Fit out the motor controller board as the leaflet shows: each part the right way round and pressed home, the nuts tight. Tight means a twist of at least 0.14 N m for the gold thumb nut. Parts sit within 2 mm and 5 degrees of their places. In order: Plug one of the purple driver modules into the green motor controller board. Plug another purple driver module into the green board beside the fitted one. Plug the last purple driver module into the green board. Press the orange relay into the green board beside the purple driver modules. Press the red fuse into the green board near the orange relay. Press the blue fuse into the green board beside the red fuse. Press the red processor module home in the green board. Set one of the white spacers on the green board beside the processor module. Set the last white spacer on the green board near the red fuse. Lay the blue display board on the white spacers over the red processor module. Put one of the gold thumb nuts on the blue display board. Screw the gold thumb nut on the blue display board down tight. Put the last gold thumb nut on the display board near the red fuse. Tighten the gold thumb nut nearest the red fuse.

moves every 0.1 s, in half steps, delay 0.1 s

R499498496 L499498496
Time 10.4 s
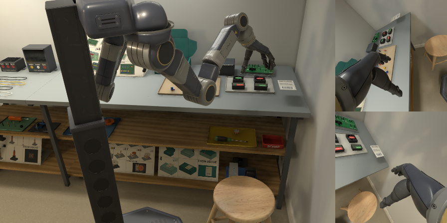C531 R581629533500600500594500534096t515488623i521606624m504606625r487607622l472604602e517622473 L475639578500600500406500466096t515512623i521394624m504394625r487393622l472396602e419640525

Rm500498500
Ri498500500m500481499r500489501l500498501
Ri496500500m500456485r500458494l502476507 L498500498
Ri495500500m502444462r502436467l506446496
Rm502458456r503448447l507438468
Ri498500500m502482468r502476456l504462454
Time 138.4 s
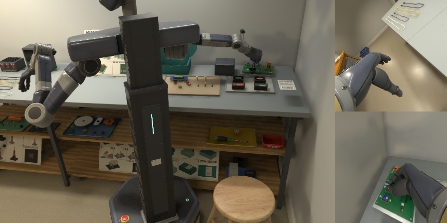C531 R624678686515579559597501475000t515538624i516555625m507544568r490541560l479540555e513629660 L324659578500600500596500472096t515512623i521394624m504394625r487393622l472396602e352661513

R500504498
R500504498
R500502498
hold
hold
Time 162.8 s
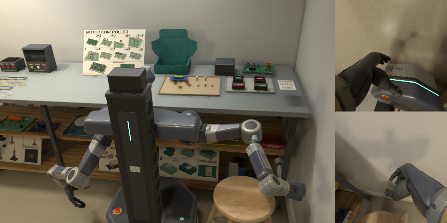C531 R623756488522570568595500470018t515524624i515570626m506544574r490540566l479539560e584709533 L353837570592538508532415542096t515512623i521394624m504394625r487393622l472396602e368764528

L500506500e500506500
hold
hold
hold
R498508500e500506500 L500508500e498506500
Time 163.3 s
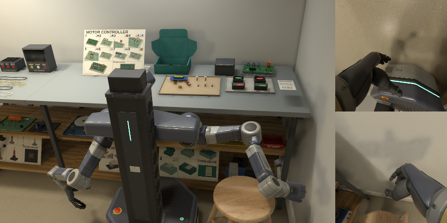C531 R623757488522570568595500470018t515524624i515570626m506544574r490540566l479539560e584711533 L353838570592538508532415542096t515512623i521394624m504394625r487393622l472396602e368766528

R498522500e500522500 L500524500e498522500
R500536500e500538500 L500538500e500538502
R500546500e500544500 L500546502e501544504
R500548500e500544500 L500548500e499542504
R500542502e500540500 L500544500e498540502
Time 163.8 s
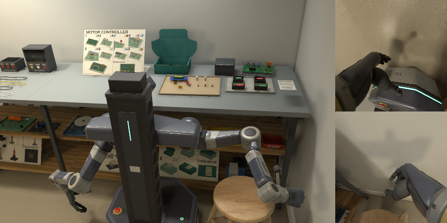C531 R623767488521570568595500470018t515524624i515570626m506544574r490540566l479539560e584718533 L353847570592538508532415542096t515512623i521394624m504394625r487393622l472396602e368773529

R500528502e500534500 L500532500e499536496
R500512500 Le499522496
hold
hold
hold
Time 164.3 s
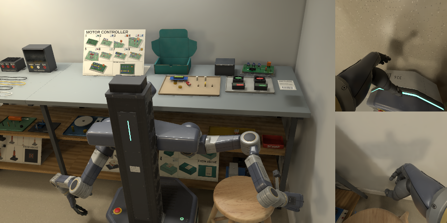C531 R623771488522570568595500470018t515524624i515570626m506544574r490540566l479539560e583725533 L353852570592538508532415542096t515512623i521394624m504394625r487393622l472396602e368780528

hold
R500502508498496500500
R501504516496492501500
R504506530492486502500
R505508542486480503500
R508512556482472504500
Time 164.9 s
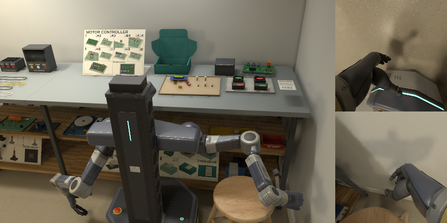C531 R624773491517572567597500476018t515524624i515570626m506544574r490540566l479539560e584726535 L353853570592538508532415542096t515512623i521394624m504394625r487393622l472396602e368780528

R510514565480466502500e508506547
R509516570480464500500e507508552
R509514568480466500500e506512554
R509516568480466500500e503510559
R509516568479464496500
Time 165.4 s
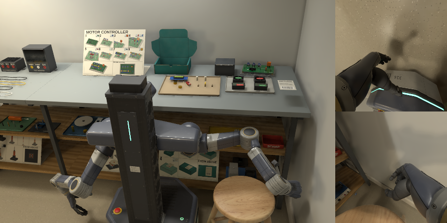C531 R625777508497584555600500506018t515524624i515570626m506544574r490540566l479539560e586729549 L353853570592538508532415542096t515512623i521394624m504394625r487393622l472396602e368780528

R509516561478464494500
R508516558478464494500
R508516556480462492500
R508518554479464490500e492514549
R511526559479480490500e488516566
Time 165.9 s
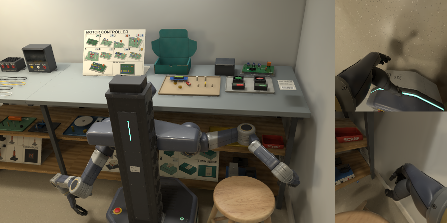C531 R627782524486593533592500540018t515524624i515570626m506544574r490540566l479539560e586733564 L353853570592538508532415542096t515512623i521394624m504394625r487393622l472396602e368780528

R512532567479494490500e477520583
R514536563479502488500e470524586
R515536552479506488500e466526579
R514532538482506492500
R512526526486506493500
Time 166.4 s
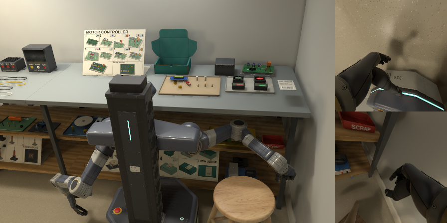C531 R631791540494599512588500547018t515524624i515570626m506544574r490540566l479539560e579739585 L353853570592538508532415542096t515512623i521394624m504394625r487393622l472396602e368780528

R508518517490504494500
R504510509493502497500
R501504504
hold
hold
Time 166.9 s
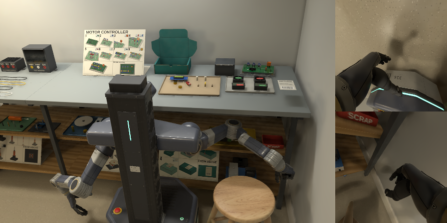C531 R633796544497600504590501544018t515524624i515570626m506544574r490540566l479539560e575743592 L353853570592538508532415542096t515512623i521394624m504394625r487393622l472396602e368780528

hold
hold
R500500498
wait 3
R500498498500500498500e498514500
Re495548495
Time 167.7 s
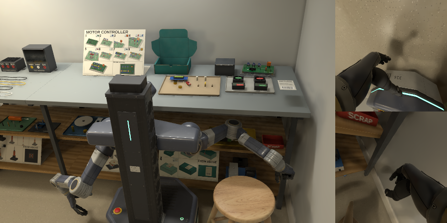C531 R633796544498600504590500544018t515524624i515570626m506544574r490540566l479539560e575743592 L353853570592538508532415542096t515512623i521394624m504394625r487393622l472396602e368780528

Re490576490
Re488582482
R500500500e489574476
Re488568472
Re487568466
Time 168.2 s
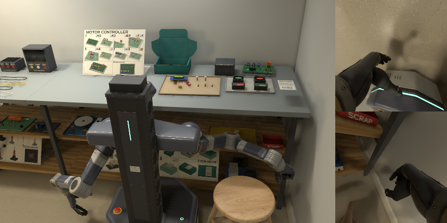C531 R633795543498600503590500544018t515524624i515570626m506544574r490540566l479539560e572761588 L353853570592538508532415542096t515512623i521394624m504394625r487393622l472396602e368780528

Re485564460
Re483560459
Re486546462
R500502500
R500500500
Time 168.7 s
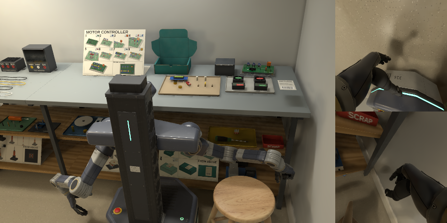C531 R633796543498600503590500544018t515524624i515570626m506544574r490540566l479539560e568777578 L353853570592538508532415542096t515512623i521394624m504394625r487393622l472396602e368780528

hold
hold
R498504502
R496512509498498498500
R491522516493498497500
R489532523489498494500
